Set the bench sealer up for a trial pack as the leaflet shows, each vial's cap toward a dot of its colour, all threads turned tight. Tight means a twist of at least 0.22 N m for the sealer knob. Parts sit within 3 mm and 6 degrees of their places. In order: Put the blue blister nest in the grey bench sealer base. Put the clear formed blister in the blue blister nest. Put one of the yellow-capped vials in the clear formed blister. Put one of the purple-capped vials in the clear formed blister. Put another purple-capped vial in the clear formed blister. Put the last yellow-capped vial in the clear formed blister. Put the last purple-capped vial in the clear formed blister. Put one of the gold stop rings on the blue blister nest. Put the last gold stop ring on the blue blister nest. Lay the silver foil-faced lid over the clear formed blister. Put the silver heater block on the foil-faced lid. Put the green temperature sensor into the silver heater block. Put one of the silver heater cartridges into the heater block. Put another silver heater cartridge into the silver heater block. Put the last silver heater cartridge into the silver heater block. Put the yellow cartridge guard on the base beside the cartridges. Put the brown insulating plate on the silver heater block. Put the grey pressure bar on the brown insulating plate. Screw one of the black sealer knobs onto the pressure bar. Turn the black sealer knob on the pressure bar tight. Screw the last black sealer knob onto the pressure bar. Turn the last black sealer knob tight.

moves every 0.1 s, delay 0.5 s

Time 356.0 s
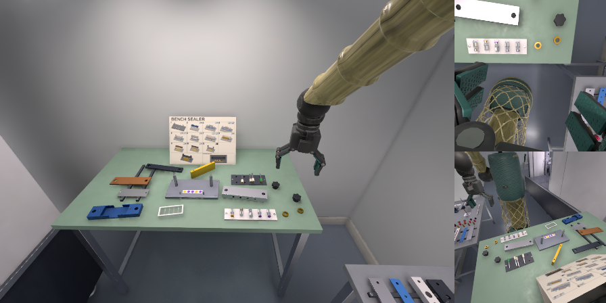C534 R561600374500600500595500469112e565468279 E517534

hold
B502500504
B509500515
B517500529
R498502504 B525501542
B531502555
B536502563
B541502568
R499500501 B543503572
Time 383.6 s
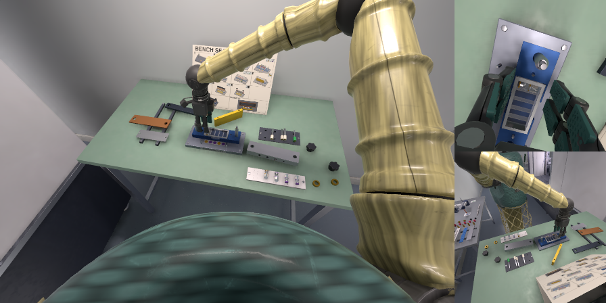C554 R477647398500600500520500598052e572527358 E497554

R547507471499499500500e542494483
R547508471e542496482
R547508471499499499500e542498480
R547508471500499499500e542498478
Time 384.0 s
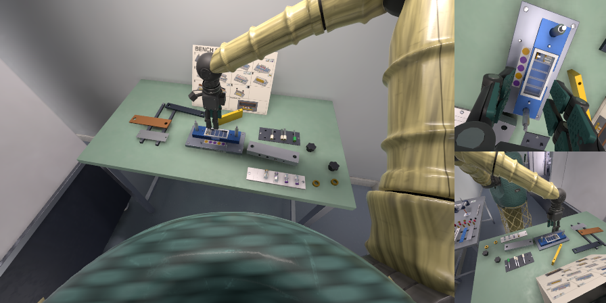C554 R493637388500600501520499598052e589517350 E497554

R547508471e542500477
R547508471499499500500e542501475
R547508471e541504473
R547508471499499499500e543505470
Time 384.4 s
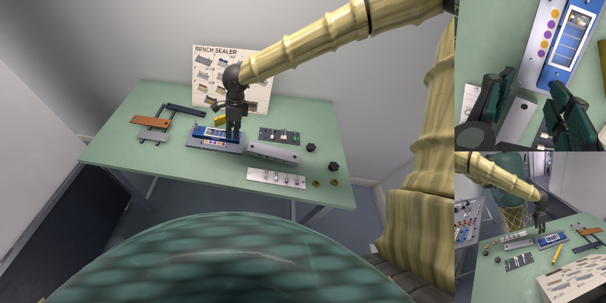C554 R513640375500600500518500598052e607515342 E497554

R547507471500499499500e543506467
R547507471500499499500e544509464
R547507471e544512461
R546508472499499499500e544515458
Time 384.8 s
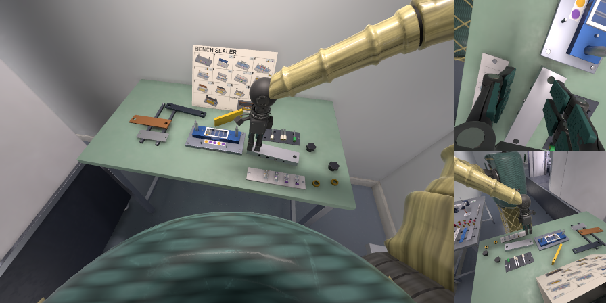C554 R534644362499600500517500599052e626516330 E497554

R545509473e543518456
R542511475e540520456
R537514478500499499500e533521460
R528516483e522519472
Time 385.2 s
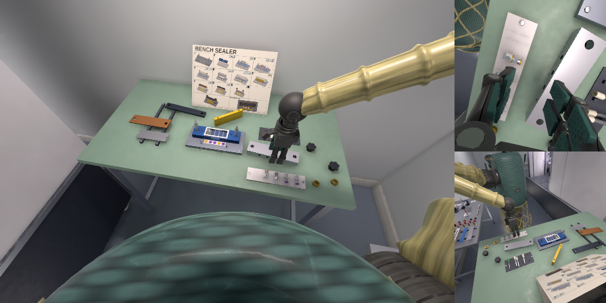C554 R554647349499600501516500599052e646520314 E497554

R516516491e511513489
R507512497e502507500
R502506499
hold
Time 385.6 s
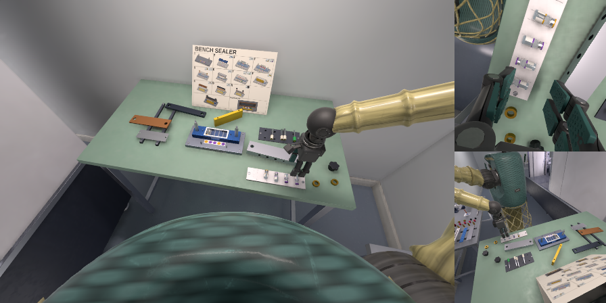C554 R572652338499600500514500599052e663529294 E497554

hold
hold
R499504500500502500500
R499508499500505500500
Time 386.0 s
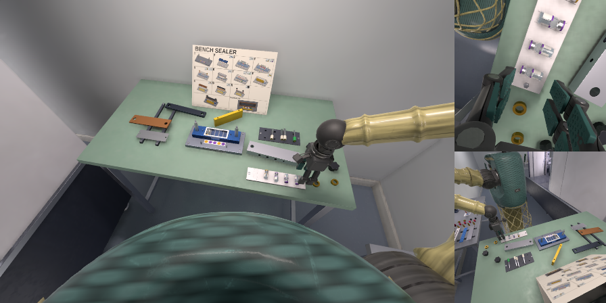C554 R576657335500600500514500599052e667534290 E497554

R499512498500505499500
R499515498500504499500
R499514499
R499509499
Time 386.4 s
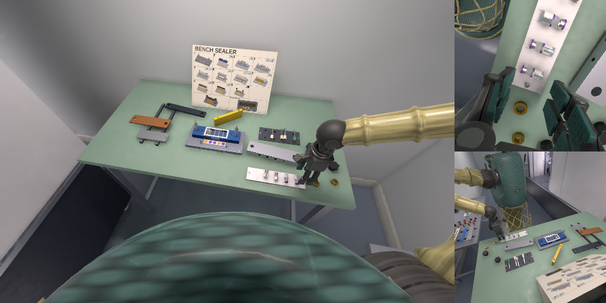C554 R576658335500600500515500599052e667534291 E497554

R500504499
hold
hold
R499500500
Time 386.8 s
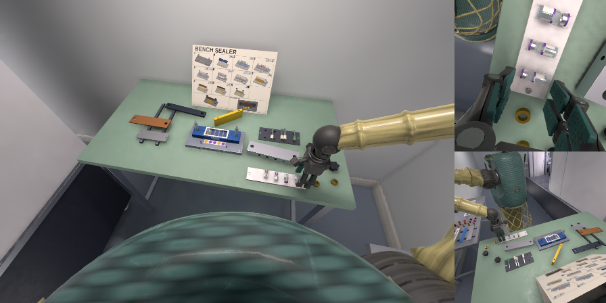C554 R576664334501600500521500598052e665535296 E497554

R499500500500500500480
hold
hold
hold
R499498500
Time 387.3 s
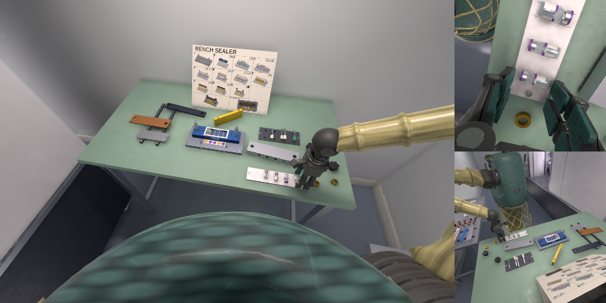C554 R576665334501600500521500598052e665536296 E497554

R498490501500500500494e503499494
R495481503
R485475510
R474475517
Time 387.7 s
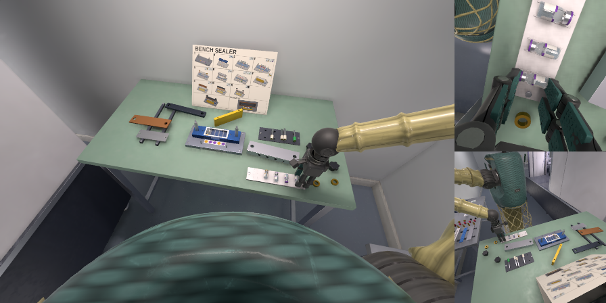C554 R576665334501600500521500598037e664536297 E497554

R464479524e469477535
R459484527e464481540
R458488528e461483541
R458489528e462486537
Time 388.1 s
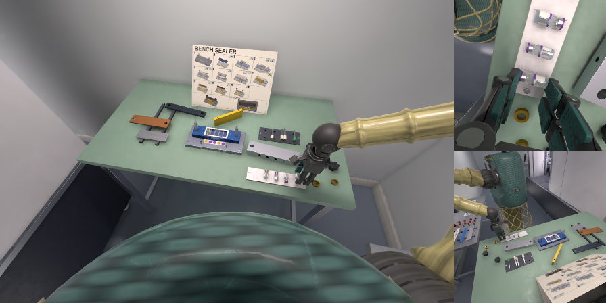C554 R573658337500600500521500598037e663532297 E497554

R457490529e461489535
R456490529e461491532
R457490529e462493529
R457490529e462494527
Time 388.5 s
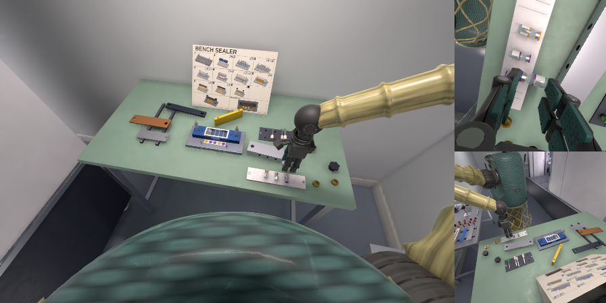C554 R557650348501600500521500598037e647522314 E497554

R458490529e463496525
R457490529e463498524
R458490529
R458490529
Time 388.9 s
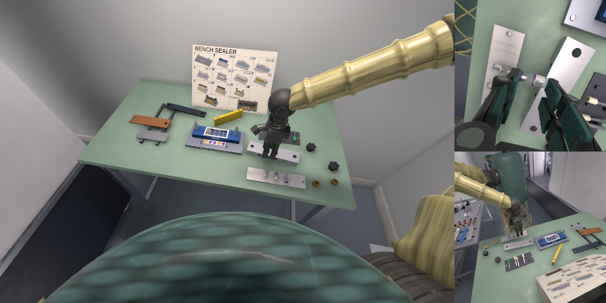C554 R538646361501600500521500598037e630518328 E497554

R457490529e464502519
R457490529e465505518
R459493529e465505517
R460498527e464507517
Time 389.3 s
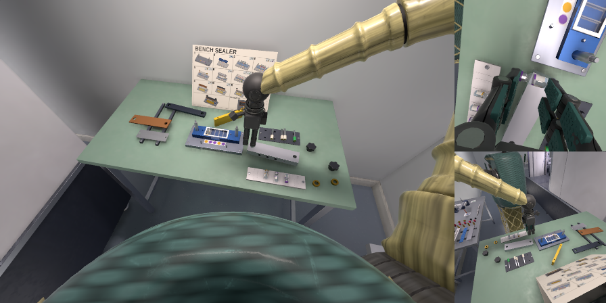C554 R520642373501600500521500598037e613516339 E497554

R464507523
R471517520
R480525514
R489530507e487519511
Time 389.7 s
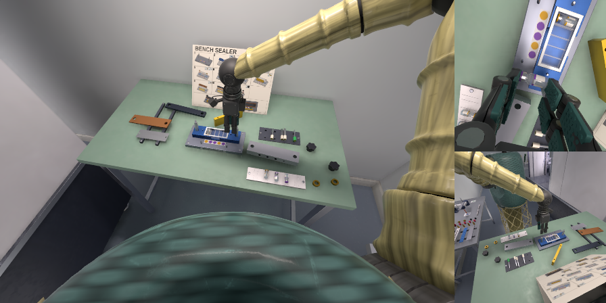C554 R502638386501600499521500598037e597518348 E497554

R496526503
R500519501
R501510499
hold
